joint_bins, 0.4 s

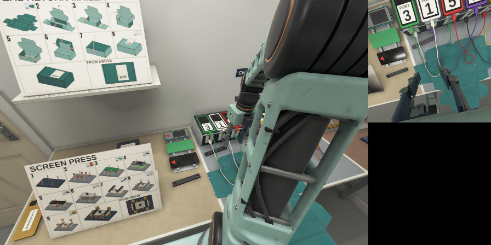R joints 28 10 -4 117 1 53 -32, 373 -206 215, 1 0 -100, 0 -100 0, 60. Torso joints 374. Base. Camera 1 114 699, 73 -19 -65, -25 -97 0

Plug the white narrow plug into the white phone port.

129 118 127 138 127 128 127 112 128 128 128 128
